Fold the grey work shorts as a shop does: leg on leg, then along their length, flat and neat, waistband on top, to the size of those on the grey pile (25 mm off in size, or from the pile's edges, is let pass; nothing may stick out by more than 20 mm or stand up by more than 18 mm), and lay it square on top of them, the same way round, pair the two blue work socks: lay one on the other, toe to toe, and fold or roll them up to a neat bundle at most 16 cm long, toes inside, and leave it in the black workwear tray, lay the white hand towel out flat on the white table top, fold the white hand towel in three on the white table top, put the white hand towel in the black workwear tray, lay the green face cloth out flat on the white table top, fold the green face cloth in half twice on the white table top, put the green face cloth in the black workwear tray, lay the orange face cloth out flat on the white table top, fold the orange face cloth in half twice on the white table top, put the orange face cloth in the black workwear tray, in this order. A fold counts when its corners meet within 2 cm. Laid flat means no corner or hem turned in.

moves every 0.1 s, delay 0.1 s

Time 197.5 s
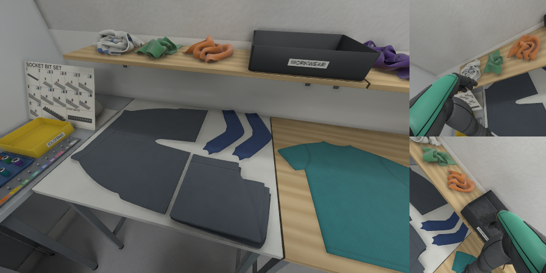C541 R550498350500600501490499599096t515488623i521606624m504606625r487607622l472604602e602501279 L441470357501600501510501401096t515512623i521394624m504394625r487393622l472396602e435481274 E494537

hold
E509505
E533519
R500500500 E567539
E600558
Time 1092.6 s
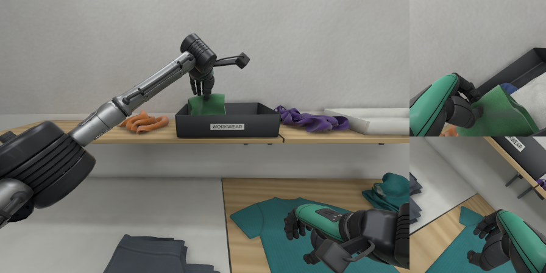C519 R548585320496598517478483596033t515523625i521570625m504571625r487571622l473572610e620563236 L499514401502585553498553415005t512460622i520441626m504438627r487445623l472445609e439526306 E508512

L501513515
L501513514
L501513513
L500513513
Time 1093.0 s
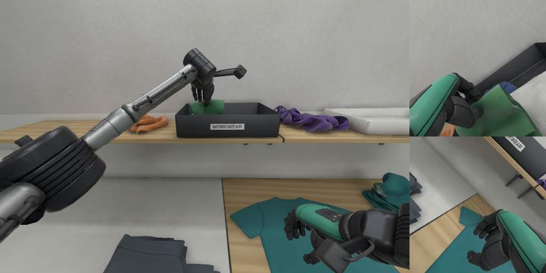C519 R548585320496598517478483596033t515523625i521570625m504571625r487571622l473572610e620563236 L499520408502585553498553415005t512460622i520441626m504438627r487445623l472445609e443528306 E508512

L500513512
L500513510
L500513509
L500512509
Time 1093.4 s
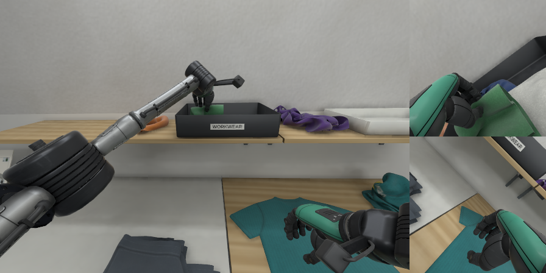C519 R548585320496598517478483596033t515523625i521570625m504571625r487571622l473572610e620563236 L499526413501585553498553415005t512460622i520441626m504438627r487445623l472445609e446530306 E508512

L501507506
hold
hold
L499499499
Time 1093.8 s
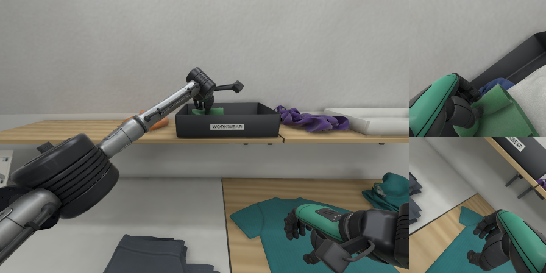C519 R548585320496598517478483596033t515523625i521570625m504571625r487571622l473572610e620563236 L499528415502585553498553415005t512460622i520441626m504438627r487445623l472445609e448531306 E508512

hold
hold
L500503502501501500500t506476489i500517493m500512495
L500505504502501500500t507471486i500520492m500514494r500502499
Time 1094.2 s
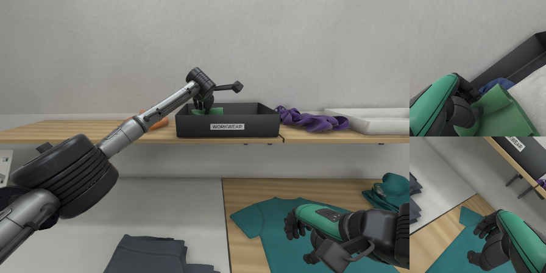C519 R548585320496598517478483596033t515523625i521570625m504571625r487571622l473572610e620563236 L499528416502585553498553415005t512460622i520441626m504438627r487445623l472445609e448531307 E508512

L500504504t506479491i499514494m500510495r500500499l500498500
L500501503t503495499i498505498m500505498r500496499l500494500
L500499502t501511502i498495500m500496499r500489500l500491500
L500498503t502508502i500499500m500501499r500494500l500494500
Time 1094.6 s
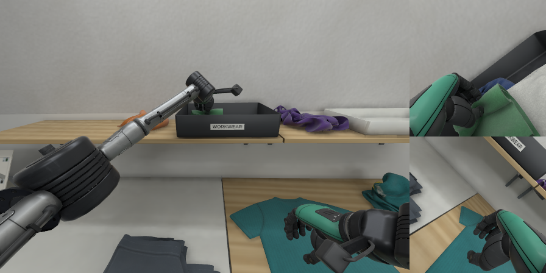C519 R548585320496598517478483596033t515523625i521570625m504571625r487571622l473572610e620563236 L499530417502584554497554416007t513461623i521440626m504438627r487443622l472442609e448532307 E508512

L500497504t502513501i500494499m500495498r500492500l500491500
L500497504t501507501i500498500m500499500r500499500l500497500
L500497505501500500500t500508500i500494500m500494500r500494500l500493500
L500497507502500500500i500495500r500495500l500495500
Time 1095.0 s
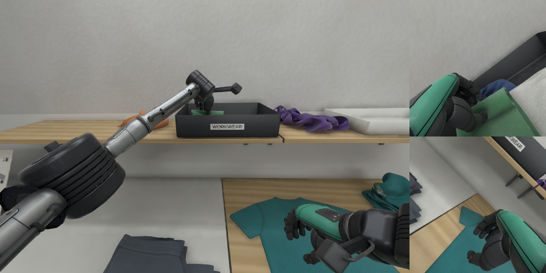C519 R548585320496598517478483596033t515523625i521570625m504571625r487571622l473572610e620563236 L499529419502584554497554416023t515473625i521435625m504435625r487435622l472433609e451531306 E508512

L501497508503500500500t500502500i500496500m500496500
L501495508
L500488504
L500480498t500501500m500499500r500499500l500499500
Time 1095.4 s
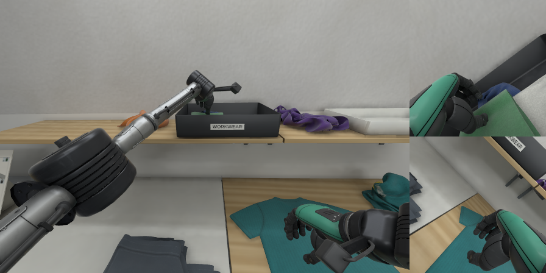C519 R548585320496598517478483596033t515523625i521570625m504571625r487571622l473572610e620563236 L499527422502583556497557418030t515476625i521431625m504431625r487430622l472429609e456529305 E508512

L499477492499500500500t500501500
L497476488496500500500i500499500l500499500
L497476487494500500500
L497475485494500500500t500501500m500499500r500499500l500499500
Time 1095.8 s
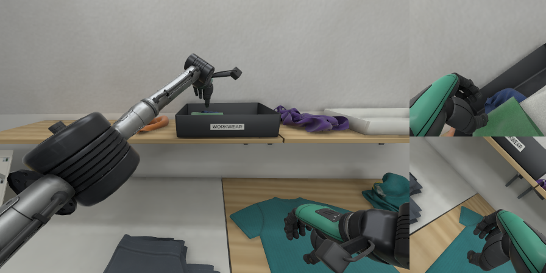C519 R548585320496598517478483596033t515523625i521570625m504571625r487571622l473572610e620563236 L499517419502585553497553416031t515476625i521430625m504430626r487430622l472428609e459523303 E508512

L494475481493500501500i500499500
L489474477492500501500t500501500i500499500m500499500r500499500l500499500
L487473476491500500500t500501500
L487475478491499500500e517470480
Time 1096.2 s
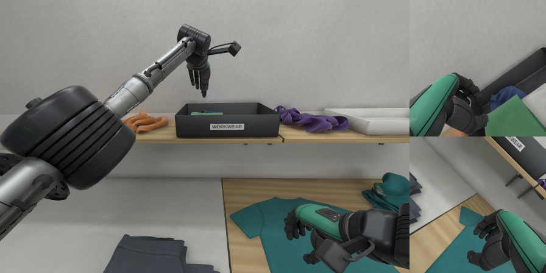C519 R548585320496598517478483596033t515523625i521570625m504571625r487571622l473572610e620563236 L495507410502590544496544410033t515477625i521429625m504429626r487429622l472427609e460515300 E508512

L493485484494500501500e518476483
L498494493498500501500e508491493
hold
hold
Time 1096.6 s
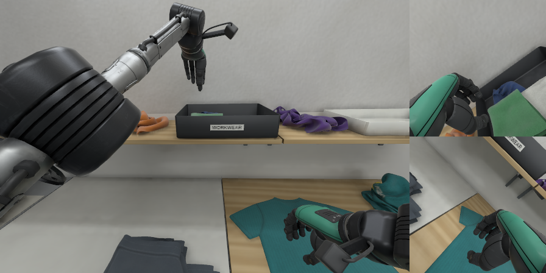C519 R548585320496598517478483596033t515523625i521570625m504571625r487571622l473572610e620563237 L493502405501593538496538407034t515477625i521429625m504429626r487428622l472427609e464506295 E508512

hold
hold
hold
L501499499
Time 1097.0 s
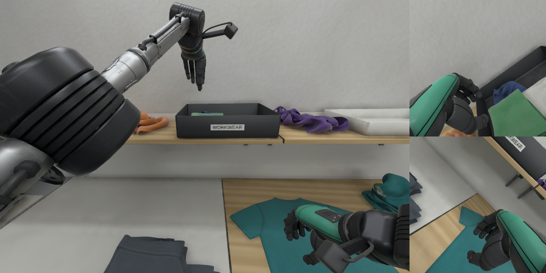C519 R548585320496598517478483596033t515523625i521570625m504571625r487571622l473572610e620563236 L493502405501593537497537407034t515477625i521429625m504429626r487428622l472427609e465506294 E508512

hold
hold
hold
L498497495499501499500e473507513
L495496489
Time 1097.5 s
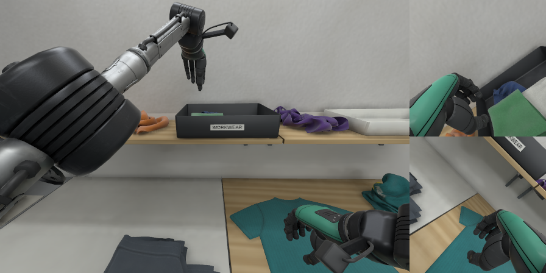C519 R548585320496598517478483596033t515523625i521570625m504571625r487571622l473572610e620563236 L493502405501593537497537407034t515477625i521429625m504429626r487428622l472427609e465506294 E508512

L491501487498502500500
L491499486498502500500
L492497483498503500500
L490495477497504500500
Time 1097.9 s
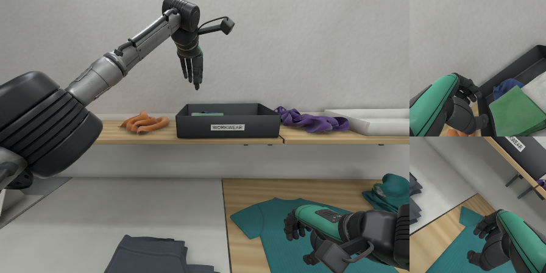C519 R548585320496598517478483596033t515523625i521570625m504571625r487571622l473572610e621563236 L490501400502593536495536407034t515478625i521429625m504429626r487428622l472427609e448511300 E508512

L485494471497504500500
L482493468497504500500
L484494472496504500500
L491496484
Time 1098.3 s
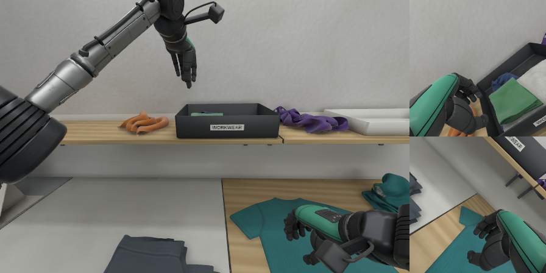C519 R548586320496598517478483596033t515523625i521570625m504571625r487571622l473572610e620563236 L485499388504594533489533406034t515478625i521429625m504429626r487428622l472427609e433514301 E508512

L498499495
hold
hold
hold
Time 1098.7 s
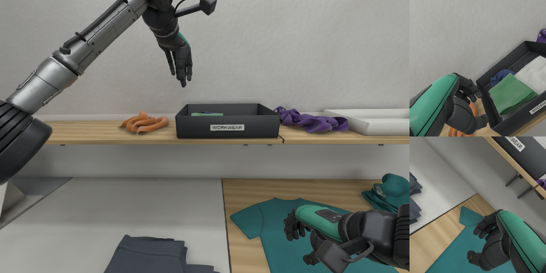C519 R548586320496598517478483596033t515523625i521570625m504571625r487571622l473572610e620563236 L482498384505595531487531406034t515478625i521429625m504429626r487428622l472427609e430514301 E508512

hold
hold
L500500500
hold
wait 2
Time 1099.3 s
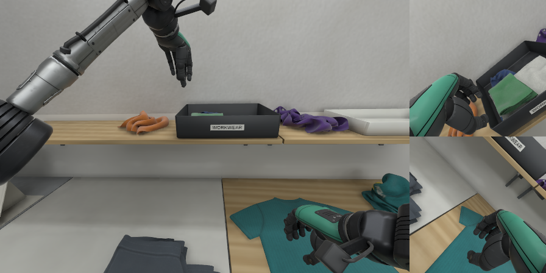C519 R548586320496598517478483596033t515523625i521570625m504571625r487571622l473572610e620563236 L482498384505595530487531406034t515478625i521429625m504429626r487428622l472427609e430514301 E508512

B500504501
B500512503
L497500500 B499523506
B498534509
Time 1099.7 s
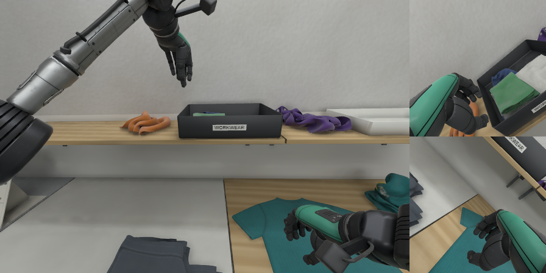C519 R548586320495598517478482596033t515523625i521570625m504571625r487571622l473572610e620563236 L483498384504595530487531406034t515478625i521429625m504429626r487428622l472427609e430514301 E508512

B498544511
B498551513
B498555514
B498556515
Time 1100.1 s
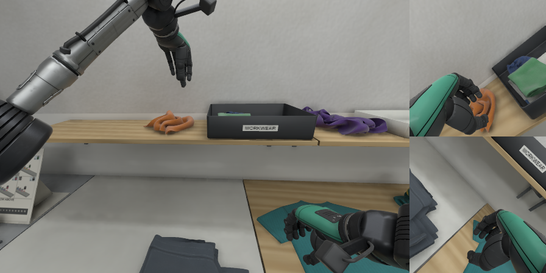C519 R548586320496598517478483596033t515523625i521570625m504571625r487571622l473572610e624563235 L482498384505595530487531406034t515478625i521429625m504429626r487428622l472427609e434514301 E508512

B498556514
B497553514
B498548513
B498540511
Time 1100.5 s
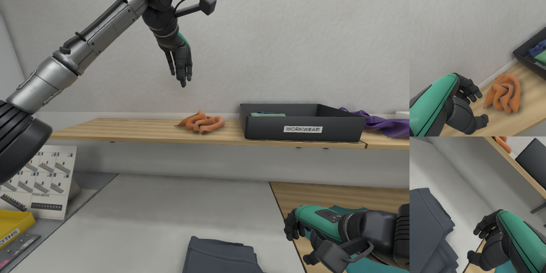C519 R548585320496599517478483596033t515523625i521570625m504571625r487571622l473572610e624563235 L482498384505595530487531406034t515478625i521429625m504429626r487428622l472427609e434514301 E508512

B499531508
B499521505
hold
hold
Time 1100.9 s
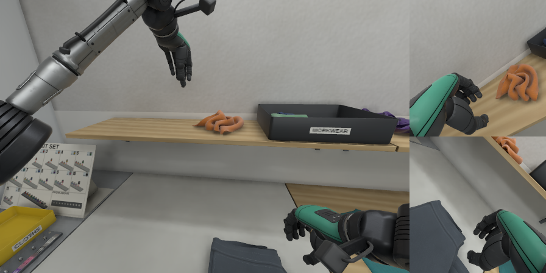C519 R548585320497599517478483596033t515523625i521570625m504571625r487571622l473572610e622563236 L482498384505595530487531406034t515478625i521429625m504429626r487428622l472427609e431514301 E508512

hold
hold
hold
hold
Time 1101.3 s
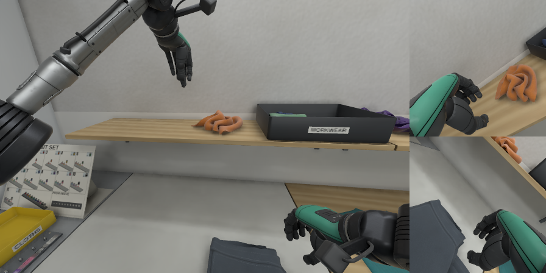C519 R548586320496598517478483596033t515523625i521570625m504571625r487571622l473572610e620563236 L482498384504595530487531406034t515478625i521429625m504429626r487428622l472427609e430514301 E508512

hold
hold
hold
hold
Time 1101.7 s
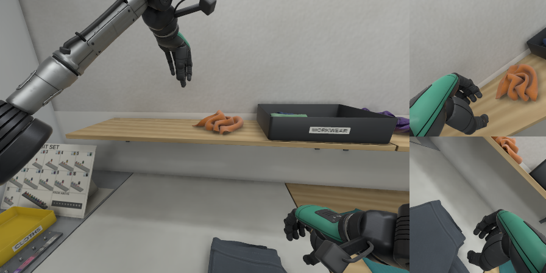C519 R548586320496598517478483596033t515523625i521570625m504571625r487571622l473572610e620563236 L482498384505595530487531406034t515478625i521429625m504429626r487428622l472427609e430514301 E508512

hold
B504506499
B511518498
B518530497
